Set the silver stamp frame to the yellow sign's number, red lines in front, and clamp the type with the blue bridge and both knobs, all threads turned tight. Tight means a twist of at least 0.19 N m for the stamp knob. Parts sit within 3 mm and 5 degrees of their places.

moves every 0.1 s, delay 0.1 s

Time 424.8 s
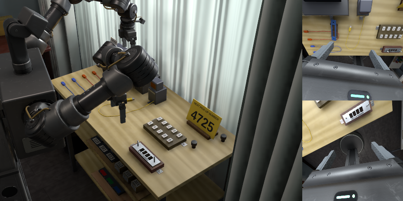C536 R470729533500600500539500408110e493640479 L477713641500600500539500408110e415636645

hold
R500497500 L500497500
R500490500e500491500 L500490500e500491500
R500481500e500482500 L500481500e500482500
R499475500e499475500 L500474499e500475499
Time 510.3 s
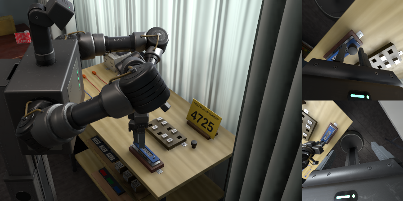C536 R496714482500600500502500400110e499623424 L490776546500600500521500598037e510677595

L500500500500440500500
L500500500500439500500e501495498
L500500500500440500500
L500499499500440500500
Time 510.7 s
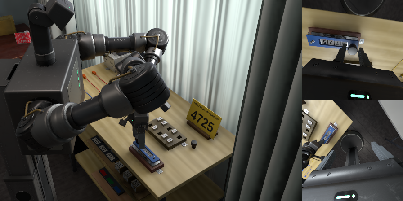C536 R496714482500600500502500400110e499623424 L490776546500600500442500581037e510678596

L499500500500440500500
L500500500500440500500e500501500
L500500500500440500500
L500499500500439500500
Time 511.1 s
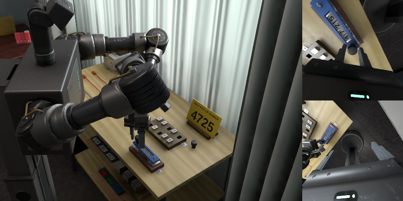C536 R496714482500600500502500400110e499623424 L490776546500600500401500512037e510678596

L500499500500439501500
L500500500500443501500e499501501
L500501500500463500500
hold
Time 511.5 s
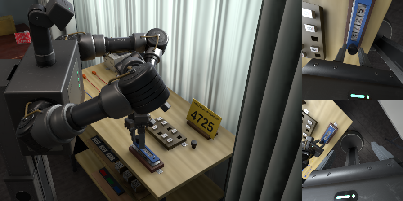C536 R496713482500600500502500400110e499623424 L490775546500600500424499435037e510678597

hold
L500499500500500500487
hold
hold
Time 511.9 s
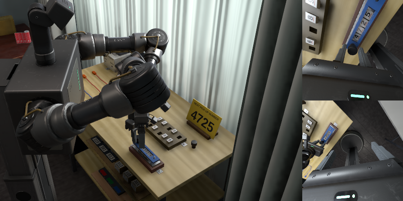C536 R496714482500600500502500400110e499622424 L490776546500600500433500426037e510678596

hold
hold
hold
L499500500500523500496
L499500500500546500500
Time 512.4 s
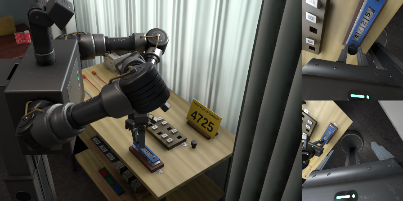C536 R496714482500600500502500400110e499622424 L490776546500600500432500427027e510678596

L500500500500559500500e501497498
Re500500500 L500500500500560500500
L500500500500560500500
L500500500500560500500
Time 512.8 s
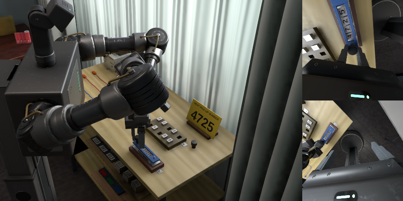C536 R495713482500600500502500400110e498623424 L490775546500600500400500498027e510678596

L500501501500560500500
L500500501500561500500
L500500500500560500500e501496497
L500500500500560500500
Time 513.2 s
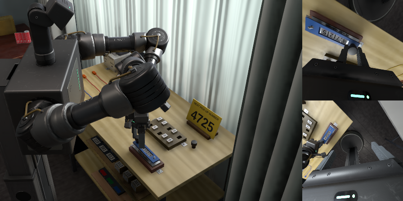C536 R495714482500600500502500400110e499622424 L490776546500600500431500573027e510678596

L500500500500560500500
L500500500500560500500
L500500500500560500500e501497499
L500500500500560500500
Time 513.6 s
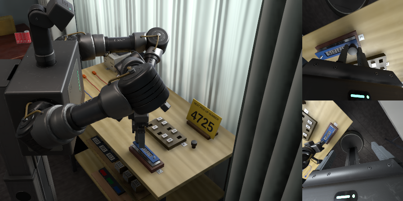C536 R496714482500600500502500400110e499623424 L490776546500600500507500600027e511677595

L500500500500560500500
L500500500500560500500e501497499
L500500500500560500500
L500500500500560500500
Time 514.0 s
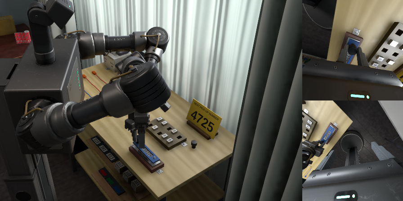C536 R496714482500600500502500400110e500622424 L490776546500600500578500562027e511676594

L500500500500561500500e500497500
Re497502499 L500500500500561500500
L500500500500560500500
L500500500500560500500
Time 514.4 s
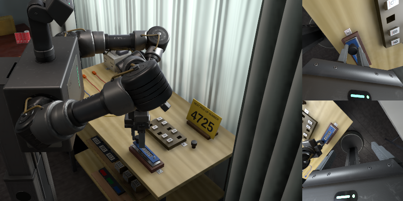C536 R495714482500600500502500400110e500621424 L490776546500600500599500483027e511674593

L500500500500560500500e500497499
Re497501499 L500500500500560501500
L500500500500559501500
L500500500500556500510
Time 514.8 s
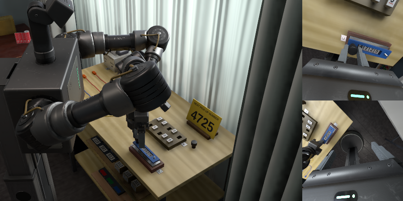C536 R495714482500600500502500400110e500622424 L490776546500600500555500416027e511674593

L500500500500538500500
hold
hold
hold
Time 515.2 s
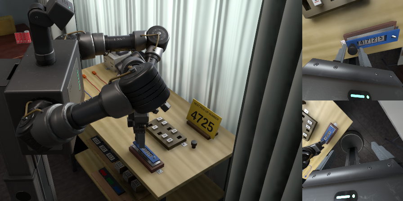C536 R496714482500600500502500400110e499622424 L490776546500600500514500401037e511674593

hold
L499500500500479500500e501498498
L499500500500458500500
L500500500500446500500
L500500500500444500500
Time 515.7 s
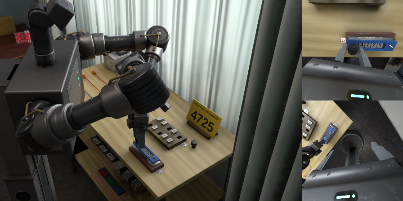C536 R496714482500600500502500400110e499623424 L490776546500600500548500412037e511674593

Re501500500 L500500500500444500500e500501501
L500500500500444500500
L500500500500444500500
L500500500500445500500
